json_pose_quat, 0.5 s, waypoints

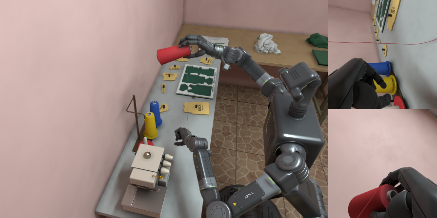R 529 -135 595, 93 15 -34, 30 21 93, 48, tips 15 15 124, 21 78 126, 4 79 126, -12 70 122, -27 73 109. L 512 18 138, 66 -7 -75, -3 99 -12, 5, tips 15 -32 124, 16 -60 125, 6 -44 74, -10 -40 66, -21 -39 60. Base. Camera 362 848 1127, 19 -72 -67, -97 -25 -1
{"right": {"position": [0.529, -0.135, 0.595], "rotation": [0.406, 0.478, 0.664, 0.408], "gripper": 0.048, "thumb": [0.015, 0.015, 0.124], "index": [0.021, 0.078, 0.126], "middle": [0.004, 0.079, 0.126], "ring": [-0.012, 0.070, 0.122], "little": [-0.027, 0.073, 0.109]}, "left": {"position": [0.512, 0.018, 0.138], "rotation": [0.351, -0.034, 0.935, -0.050], "gripper": 0.005, "thumb": [0.015, -0.032, 0.124], "index": [0.016, -0.060, 0.125], "middle": [0.006, -0.044, 0.074], "ring": [-0.010, -0.040, 0.066], "little": [-0.021, -0.039, 0.060]}, "base": [0.000, 0.000, 0.000]}

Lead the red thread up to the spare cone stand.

{"right": {"position": [0.530, -0.137, 0.658], "rotation": [0.432, 0.461, 0.648, 0.426], "gripper": 0.033, "thumb": [0.017, 0.048, 0.116], "index": [0.021, 0.058, 0.122], "middle": [0.004, 0.066, 0.123]}, "left": {"position": [0.556, -0.040, 0.101], "rotation": [0.403, 0.129, 0.904, -0.058], "gripper": 0.006, "thumb": [0.015, -0.032, 0.125], "index": [0.015, -0.061, 0.125], "ring": [-0.010, -0.040, 0.067]}}
